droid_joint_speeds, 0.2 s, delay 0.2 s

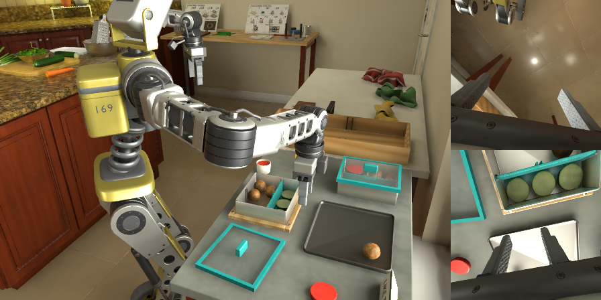R joints 94 77 -105 110 -93 79 -104, 384 -365 99, 0 1 -100, 67 74 0, 47. L joints 0 110 17 136 -64 86 -132, 274 296 250, 0 0 -100, 0 100 0, 110. Torso joints 425. Base. Camera -46 -1061 637, 27 85 -45, 95 -32 -4

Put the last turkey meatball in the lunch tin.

[-0.08, -0.16, 0.09, -0.91, 0.15, 0.00, -0.77, 0.57, 0.00, 0.00, 0.00, 0.00, 0.00, 0.00, 0.00, 0.00, 0.000, 0.000, 0.000, 0.00]
